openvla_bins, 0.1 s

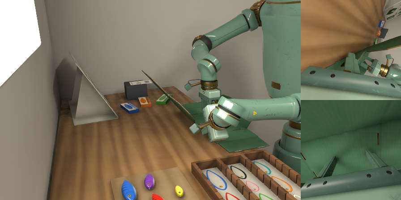R 241 68 1306, 6 96 28, -24 -26 94, 90. L 187 107 1083, -16 36 92, -16 -93 34, 0. Base. Camera 466, -7 -96 -28

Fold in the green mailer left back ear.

128 128 128 128 128 128 209 134 121 135 117 127 133 0 128 128 128
